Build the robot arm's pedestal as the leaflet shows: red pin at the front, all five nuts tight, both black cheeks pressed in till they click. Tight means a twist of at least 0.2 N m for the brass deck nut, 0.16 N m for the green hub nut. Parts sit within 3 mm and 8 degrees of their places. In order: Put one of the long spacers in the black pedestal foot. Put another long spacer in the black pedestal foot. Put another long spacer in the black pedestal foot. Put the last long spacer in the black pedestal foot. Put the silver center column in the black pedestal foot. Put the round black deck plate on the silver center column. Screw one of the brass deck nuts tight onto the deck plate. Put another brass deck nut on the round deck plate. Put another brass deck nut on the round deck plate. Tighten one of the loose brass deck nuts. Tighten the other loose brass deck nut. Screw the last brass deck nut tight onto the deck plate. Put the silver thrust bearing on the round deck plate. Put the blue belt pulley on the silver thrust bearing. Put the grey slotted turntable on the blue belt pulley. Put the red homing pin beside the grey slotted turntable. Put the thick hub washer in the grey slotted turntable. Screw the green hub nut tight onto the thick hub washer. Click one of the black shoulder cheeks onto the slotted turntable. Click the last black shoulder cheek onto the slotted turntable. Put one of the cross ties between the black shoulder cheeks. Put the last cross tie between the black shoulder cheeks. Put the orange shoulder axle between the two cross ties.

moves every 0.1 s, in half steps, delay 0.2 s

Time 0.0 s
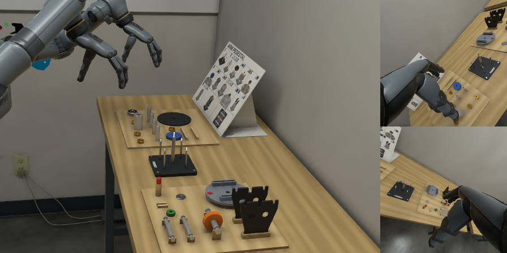C523 R447624622501600500600499492096t517487622i529606624m506607625r482607621e391609547 L465640726500600500400500508096t517513622i529394623m506393625r482393621e384645777

hold
R500494500 L500494500
R500480500e500482500 L500480500e500482500
R500464500e500464500 L500464500e500464500
R497456500e500456500 L498456501e498456501
R497462500e499460498 L497460500e498460501
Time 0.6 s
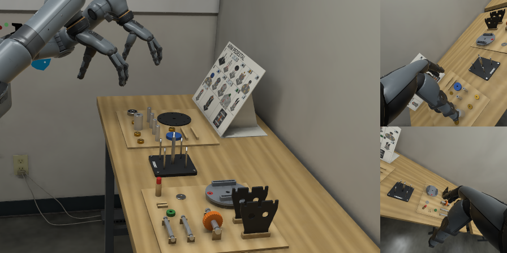C523 R447620623501600500600499492096t517487622i529606624m506607625r482607621e391605547 L465636726500600500400500508096t517513622i529394623m506393625r482393621e384641777

R500472500e499468498 L499472498e498470501
hold
hold
R500500500
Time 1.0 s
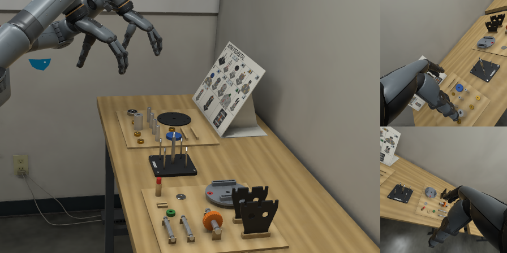C523 R447614622501600500600499492096t517487622i529606624m506607625r482607621e391598547 L464630726500600500400500508096t517513622i529394623m506393625r482393621e384635777

hold
hold
L498498501 B501500499
B510500491
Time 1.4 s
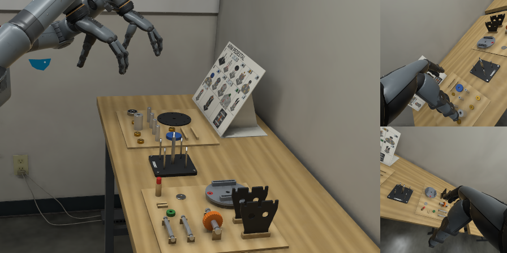C523 R447614622501600500600499492096t517487622i529606624m506607625r482607621e391598547 L465630726500600500400500508096t517513622i529394623m506393625r482393621e384635777

B524500478
L510502497 B539499464
R516508492 L516506492 B549498454
B554497450
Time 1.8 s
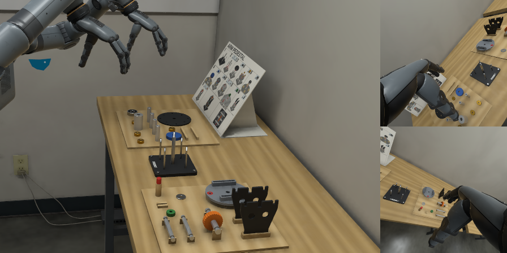C523 R450613618502600499599498488096t517487622i529606624m506607625r482607621e392598545 L472629721501600499401501512096t517513622i529394623m506393625r482393621e392635775

B553498452
L496496498 B546498461
B534499471
B519499484
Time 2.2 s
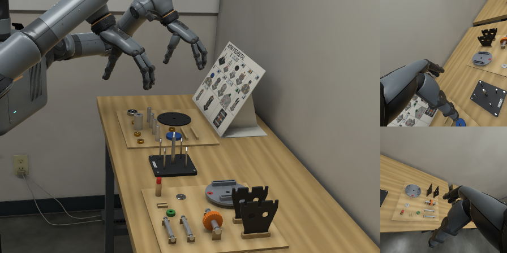C523 R470614594500600500596500473096t517487622i529606623m506607625r482607621e399598532 L508630692499600500404499527096t517513622i529394623m506393625r482393621e438635758

R492494506 L489496509 B506500499
R491494508 B500500513
B499500525
R499500506 B499500536
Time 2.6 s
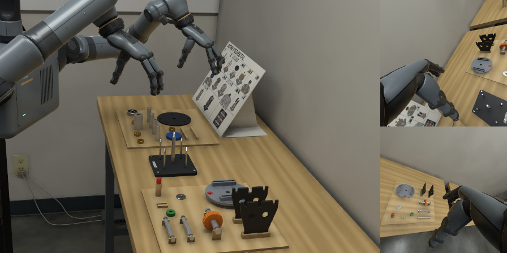C523 R473614591501600500596499471096t517487622i529606623m506607625r482607621e401598530 L512630688500600500404500529096t517513622i529394623m506393625r482393621e444635756

B499500546
R506502501 L504502502 B500500556
B500500563
B500500570
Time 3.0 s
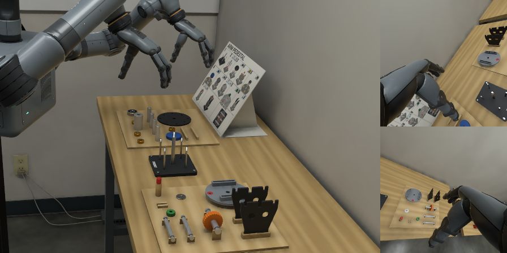C523 R480614606501600500599499484096t517487622i529606623m506607625r482607621e417598536 L506630707500600500401500516096t517513622i529394623m506393625r482393621e429635765

R497498503 B499500575
L498500501 B499500578
B500500579
R498500501 B500500578
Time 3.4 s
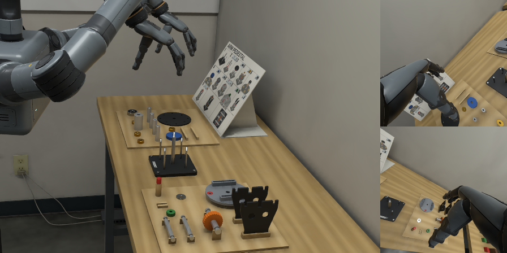C523 R486614632501600500600499506096t517487622i529606623m506607625r482607621e440598550 L489630737500600500400500494096t517513622i529394623m506393625r482393621e402635777

B500500576
B500500571
B500500564
B499500555
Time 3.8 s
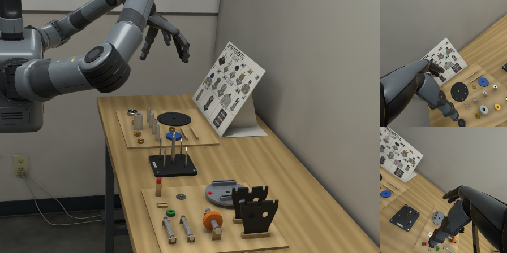C523 R487614660501600500596499528096t517487622i529606623m506607625r482607621e461598570 L466630763500600500404500472096t517513622i529394623m506393625r482393621e373635782

R502500496 B499500545
B500500534
L502498496 B500500523
R502500496 B500500511
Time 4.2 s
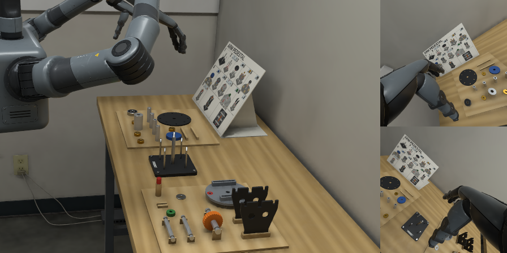C523 R484614677501600500591499541096t517487622i529606623m506607625r482607621e471598584 L449630776500600500409500459096t517513622i529394623m506393625r482393621e354635781

L503500497
hold
hold
hold
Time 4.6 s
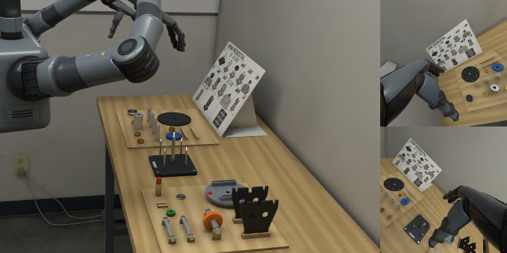C523 R484614679501600500590499543096t517487622i529606623m506607625r482607621e473598586 L447630777500600500410500457096t517513622i529394623m506393625r482393621e352635781

hold
hold
R497502503501500502500
R491508505505500506500
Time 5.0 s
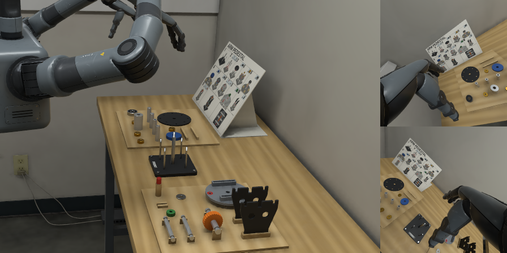C523 R484614679501600500590499543096t517487622i529606623m506607625r482607621e472598586 L447630777500600500410500457096t517513622i529394623m506393625r482393621e352635781

R482514510510498512500
R473518517514498517500
R464522522517498525500
R453522525521500532500
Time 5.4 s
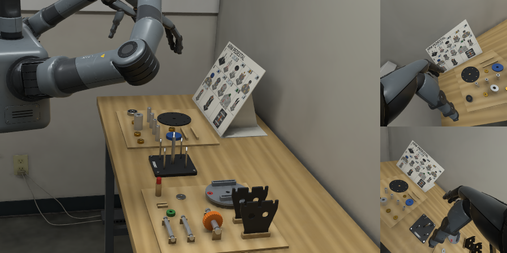C523 R480617682493599507590503544096t517487622i529606623m506607625r482607621e473601585 L447630777500600500410500457096t517513622i529394623m506393625r482393621e352635781

R443522525524500539500
R433520526526502548500
R426514526529506559500
R421502526531510567500
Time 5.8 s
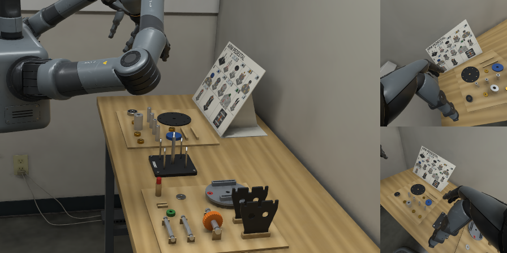C523 R467621688466591524587520546096t517487622i529606623m506607625r482607621e474607583 L447630777500600500410500457096t517513622i529394623m506393625r482393621e352635781

R420490522532514574500
R420476516530516584500e493548475
R429460511526520592500
R443446505522524600500
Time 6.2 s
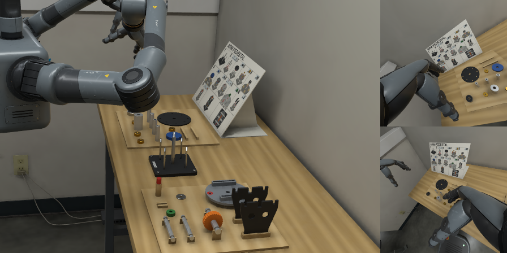C523 R448618694429553547571553547096t517487622i529606623m506607625r482607621e474618579 L447630777500600500410500457096t517513622i529394623m506393625r482393621e352635781

R462432500518526611500
R486418496516528624500e478560466
R518408490512530635500e473556463
R555400486511530640500e471554464
